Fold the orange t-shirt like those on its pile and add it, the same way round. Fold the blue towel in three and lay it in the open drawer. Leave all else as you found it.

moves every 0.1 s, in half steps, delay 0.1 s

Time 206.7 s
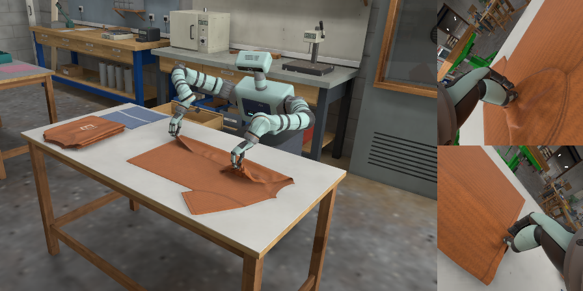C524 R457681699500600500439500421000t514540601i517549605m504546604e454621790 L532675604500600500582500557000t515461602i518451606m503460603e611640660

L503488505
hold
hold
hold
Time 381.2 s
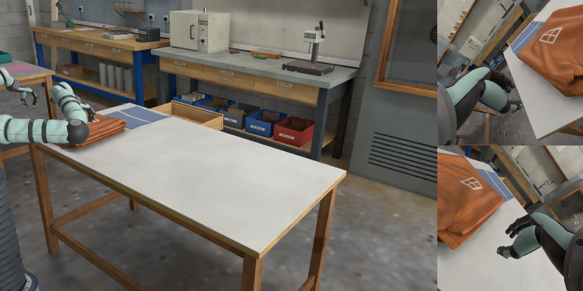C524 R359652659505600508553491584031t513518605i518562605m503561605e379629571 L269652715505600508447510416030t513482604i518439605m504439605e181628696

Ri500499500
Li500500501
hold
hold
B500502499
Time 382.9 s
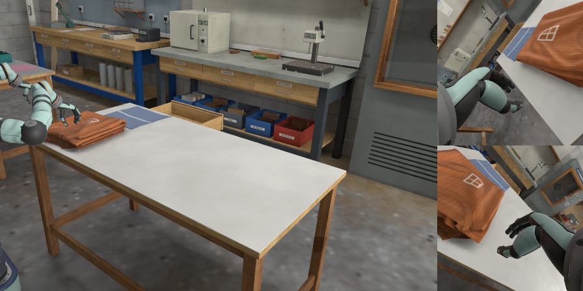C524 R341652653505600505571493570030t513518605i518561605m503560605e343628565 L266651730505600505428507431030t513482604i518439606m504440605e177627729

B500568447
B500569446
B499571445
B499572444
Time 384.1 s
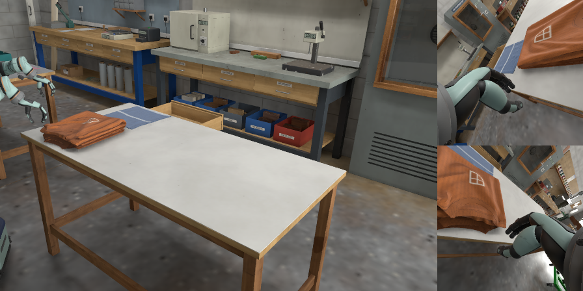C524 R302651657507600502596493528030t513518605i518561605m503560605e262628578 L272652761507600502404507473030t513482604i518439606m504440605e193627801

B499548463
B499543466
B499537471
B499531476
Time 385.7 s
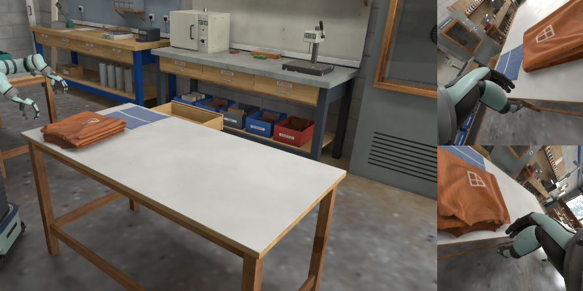C524 R291652669507600500600493507030t513518605i518561605m503560605e233628601 L284651776507600500400507494030t513482604i518439606m504440605e216627834

B514540478
B516544476
B518547474
B519551472
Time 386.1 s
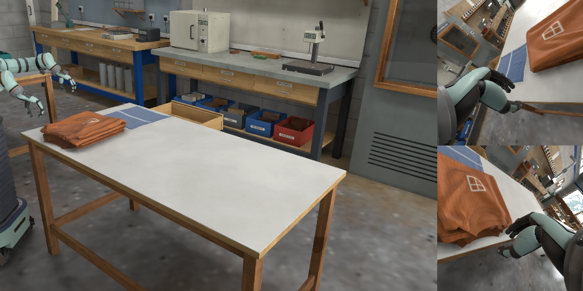C524 R293651678507600500600493500030t513518605i518561605m503560605e231628613 L294651785507600500400507501030t513482604i518439606m504440605e229627847

B520554471
B521557469
B522560467
B524562466
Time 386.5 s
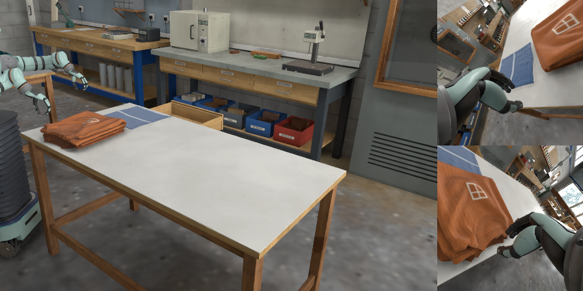C524 R297652689507600499599493491030t513518605i518561605m503560605e229628631 L308651796507600499401507510030t513482604i518439606m504440605e248627864

B525564465
B525566464
B525567463
B526568463
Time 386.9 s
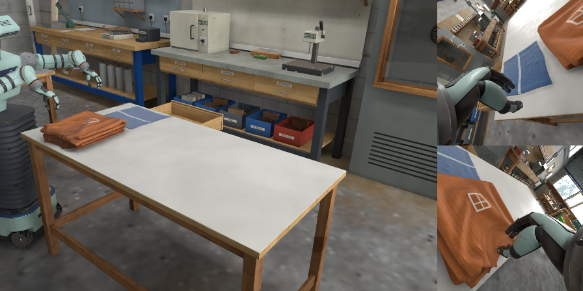C524 R303652701507600498598493481030t513518605i518561605m503560605e229628651 L323652806507600498402507519030t513482604i518439606m504440605e273627881

B526568462
B526568462
B526568463
B526568463
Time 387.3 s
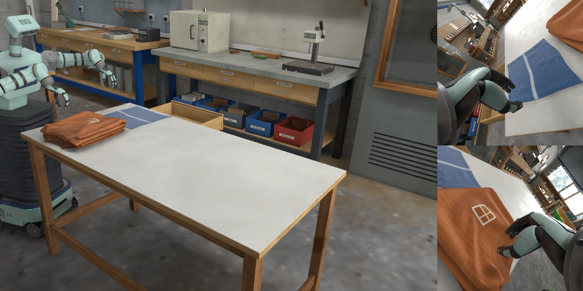C524 R311651716507600497595493469030t513518605i518561605m503560605e231628673 L346652818507600497406507532030t513482604i518439606m504440605e302627896

B526567463
B525565464
B524563465
B523562466
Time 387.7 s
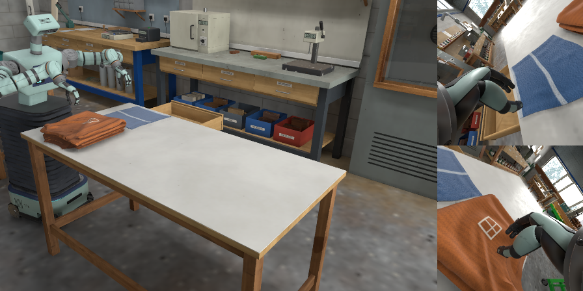C524 R321651728506600497591493458030t513518605i518561605m503560605e236628695 L366652825506600496410507542030t513482604i518439606m504440605e332627908

B522560467
B521557469
B520554471
B519550472
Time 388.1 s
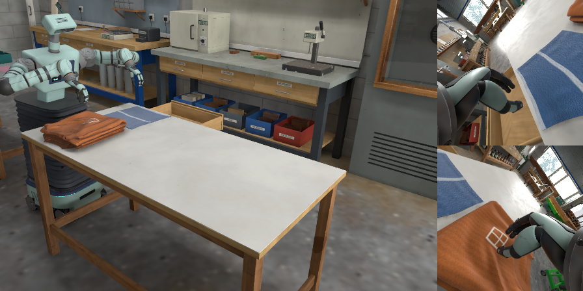C524 R330651737506600496586493449030t513518605i518561605m503560605e243628713 L385652830506600496414507551030t513482604i518439606m504440605e359627916

B518546474
B516543477
B514539479
B513535481
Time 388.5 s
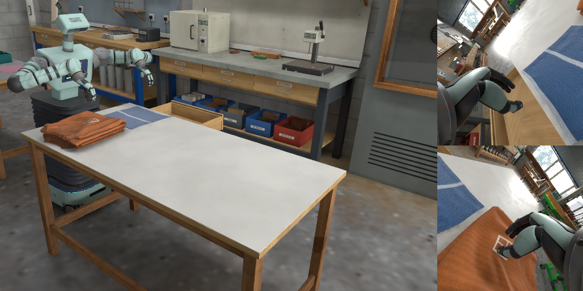C524 R338652744505600496582493443030t513518605i518561605m503560605e249628727 L400652832506600495419507558030t513482604i518439606m504440605e382627920

B511531483
B509526486
B508521489
B506516491
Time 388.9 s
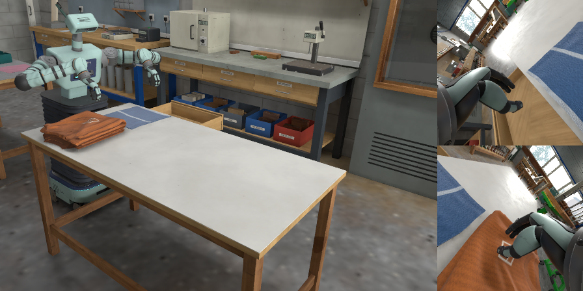C524 R343651748505600495579493439030t513518605i518561605m503560605e254628736 L409652833505600495421507562030t513482604i518439606m504440605e396627921

B504511493
B502506497
hold
hold
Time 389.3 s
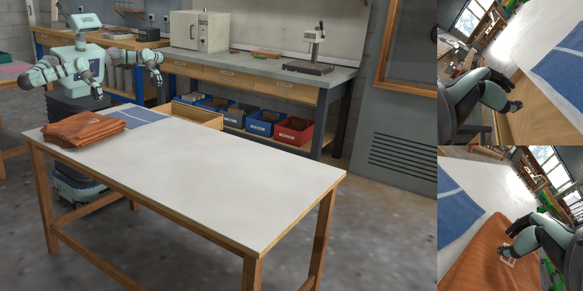C524 R345652749505600495578493438030t513518605i518561605m503560605e256628739 L412652833505600495423507563030t513482604i518439606m504440605e402627922

hold
hold
hold
hold
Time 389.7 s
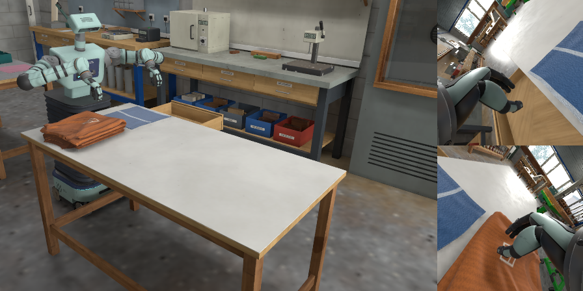C524 R344652749505600495578493438030t513518605i518561605m503560605e256628739 L412652833505600495422507563030t513482604i518439606m504440605e402627922

hold
hold
R498500507 L494500502
R498504514 L488504501
R498508521 L481508502
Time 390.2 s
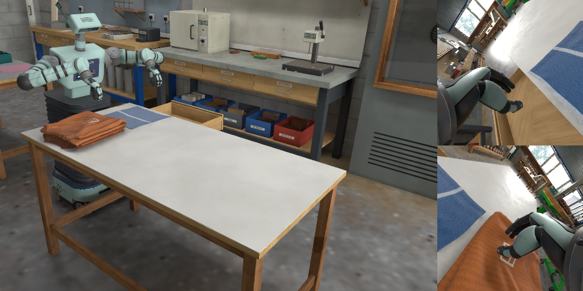C524 R344652749505600495578493438030t513518605i518561605m503560605e256628739 L411652833506600495423507563030t513482604i518439606m504440605e402627922

R497510530 L476510501
R497516540 L467516499501500502500
R497520547501500502500 L461520501i500501500
R498524551 L458524501
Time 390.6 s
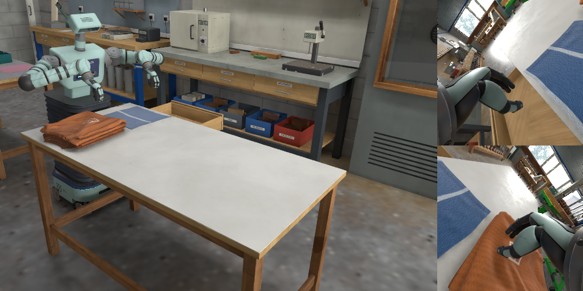C524 R344655756505600495578493438030t513518605i518561605m503560605e258630739 L406655832505600495422507563030t513482604i518439606m504440605e402628921

R499526556 L456526501
R497528560503500500500 L451528501501500502500
R497530560i500499500 L451530501t500499500
R496532558 L451532501501500502500
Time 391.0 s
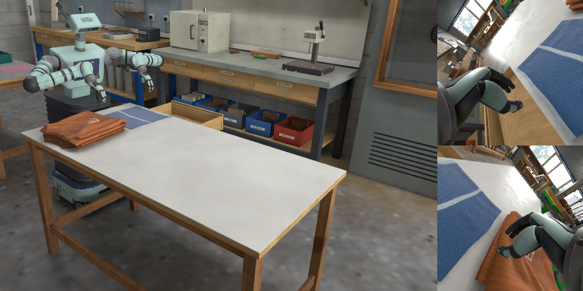C524 R344661767505600496578494437030t513518605i518561605m503560605e264632740 L397661832505600496422506563030t513482604i518440606m504440605e402631918

R496532558501500502500 L451532501
R496532555 L454532502501500502500
R497532550t500501500m500499500 L457532502m500501500
R495530544 L461530501
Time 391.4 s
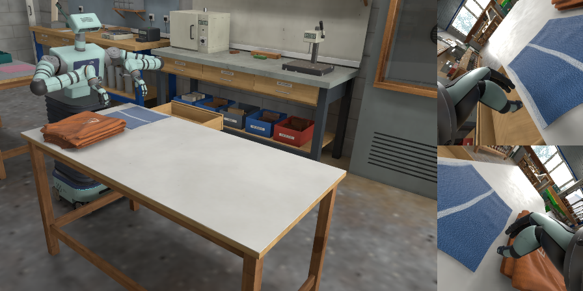C524 R343669780504600497578495437030t513518605i518560605m503560605e272636742 L387669832504600496422505563029t513481604i518440606m504440605e402635914

R493528538 L468528501
R494526529501500502500 L475526504501500502500
R494524519 L482524506
R494522512 L488522504
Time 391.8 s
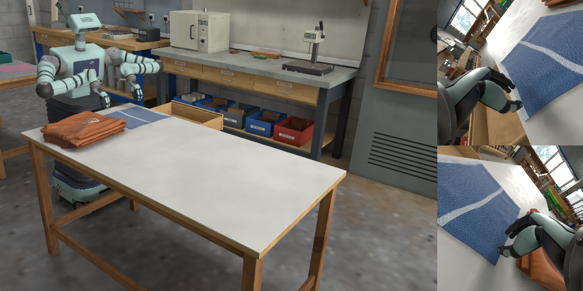C524 R342676788504600497578495437028t513519605i518560605m503560605e277641745 L380676833504600497422505563028t513481604i518440606m504440605e402640911

R495522506 L492522503
R494522505 L494522505
R494522505e489530506 L494524505
R495522504e489530506 L495524504
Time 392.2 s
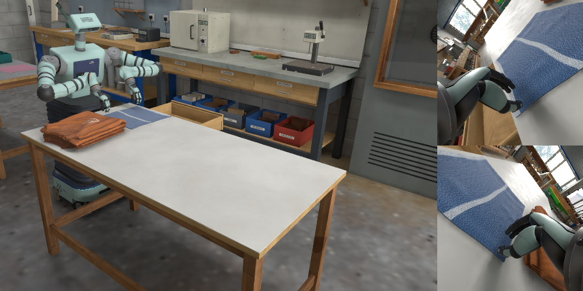C524 R341682789503600497578496437028t513519605i518560605m503560605e276645746 L378682833503600497422504563028t513481604i518440606m504440605e401644911

R495522504 L495522504
R495520504 L495518504
R497514502 L497514502
R497510502 L497510502
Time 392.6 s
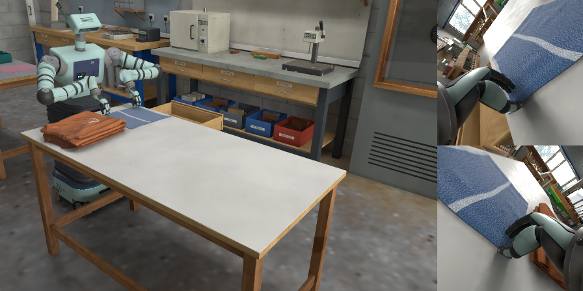C524 R341687790503600497578496437028t513519605i518560605m503560605e275650747 L377687834503600497422504563028t513481604i518440606m504440605e399648912

R497506502 L497504502
L497502502
L498502501
Li500501499
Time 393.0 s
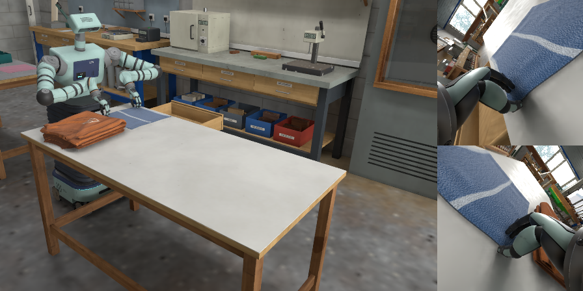C524 R340689790503600497578495437028t513519605i518560605m503560605e274651747 L377689834504600497422505563029t513481604i518440606m504440605e399649913

Lm499500500
Rt499501499i500498500m500498500 Lt500498500i500503499m499502500
R500502500t500506499i500497500 L500500500t501492498i500506499
Rt501514497i500492498m500496499 Lt502482495i500512497m500506498
R500500500t502523493i500486496m500493498 L502500499500500500500t503472489i499519494m501509497
R500500500499500498500t503531486i499479492m500489496 Lt503471486i499521492m501511496
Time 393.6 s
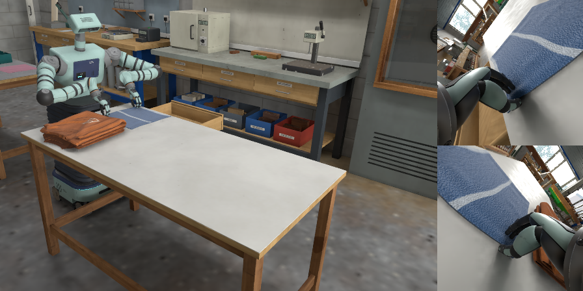C524 R341689790504600497578495437021t513524604i518558605m503558605e274651747 L377689834504600497422505563018t514474603i518445604m503443604e399649913

R502498499t503524488m500490497 L500498500499500498500t502479490m500509498
Rt502516492i499486495 L500496500t502482491i500515494
R502498499t502515493i500487496 L502498499t502482492i500515495
R502498499499500498500 L502498496499500498500t502484492m500506498
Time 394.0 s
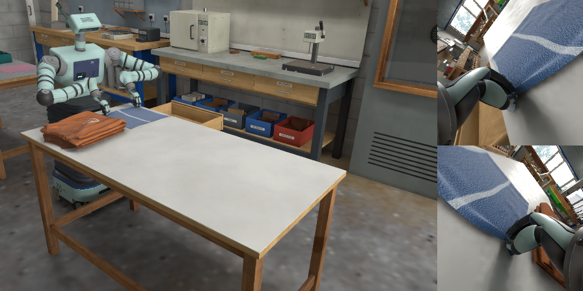C524 R341689789504600497578494437000t514538600i517550603m503550603e274652747 L378689834504600496422506563001t514464600i517450603m503450603e399649913

R502498499t502514493m501495499 L500498497t501485493i499514495
R502500499499500498500t502514493 L502500499499500498500t501486495i499513496m501505499
R502498499t501514494 L502500499t500487495
R502498499499500498500t502517491i499485494m500494498 L502500499499500498500t501484493i499514494m501506498
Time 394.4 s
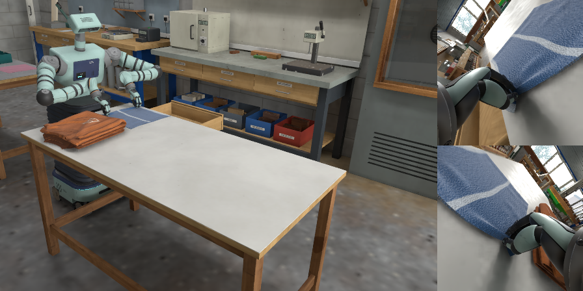C524 R342689789505600496578493437000t514537601i517550604m504549603e274652747 L379689833505600496422507563001t515464601i517451604m503451604e399650913

R502500499498500497500t502521489i499482493m500493498 L502500499498500497500i500515494m500507498
R502500499498500497500t503523487i500481492m500492497 L502500499498500497500t502480491i500517493m500508497
R500500500498500497500t504525485i501479490m500491496 L502500499498500497500t502477488i500519491m500509496
R499500498498500497500t505527484i502479490 L500500500496500495500t502474485i498521489m500510495
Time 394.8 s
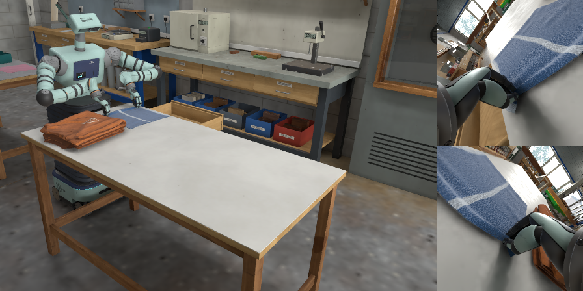C524 R342689788507600494578491438000t513537601i514549604m504548603e274652748 L379689833507600494423509563000t515465602i518452605m504452604e399650913

R499500498496500495500m501491496 L500502500496500495500t503472483i498523488m501511494
R498500501495500494500i500478489m501491496 L498502501496500495500
Rt503527483m501491496 Lt503472483
Rm500490496
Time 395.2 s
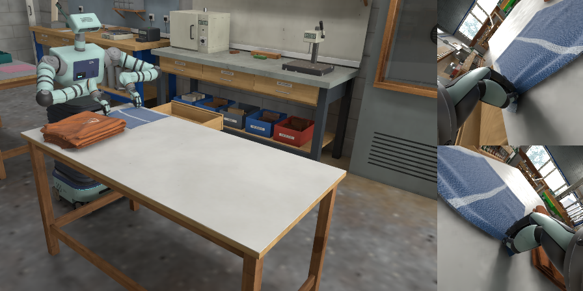C524 R342689788511599492577486438000t515537601i517549604m504547603e273653748 L379689832510599491423513562000t515464602i518452605m505452604e398651913

hold
L500500500
R500496500502500503500t504528483i499477488 L500498500503500500500
R502492499505500506500 L502492499505500504500t503471483
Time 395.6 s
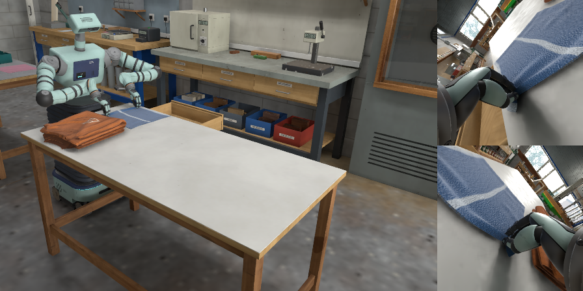C524 R343689788511599491577486438000t514537602i517549604m502546604e273653748 L379689832510599491423514562000t515464602i518452605m505452604e398651913

R503486498507500510500 L503486498507498510500
R503478498510500513500i498476488m502491495 L505480496510498513500i498524487m499512494
R503476498510500513500t503528482 L503476498511500512500
R503476498511500512500 L503476498511502512500
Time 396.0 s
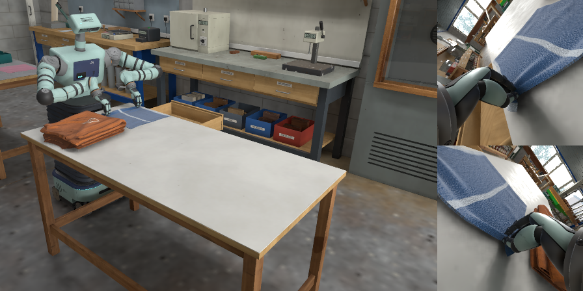C524 R343687788504600496578495438000t515538602i518549605m503545604e275650747 L380687832504600496422506562000t515464602i518452605m506452604e399648912

R502480499510500510500 L500480497508500511500
R500486500505500506500 L499486498506500508500t503471482
R500492500502500503500 L500490500
hold
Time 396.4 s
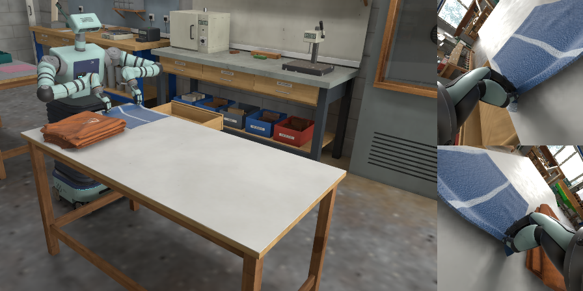C524 R344683787497600503578504438000t515538602i518549605m504545604e276645746 L380683831496600503422495563000t515464602i518452605m506452605e401643910

hold
hold
R502492499501500502500 L502494499501500502500
R505488496504500505500 L505488496504500505500
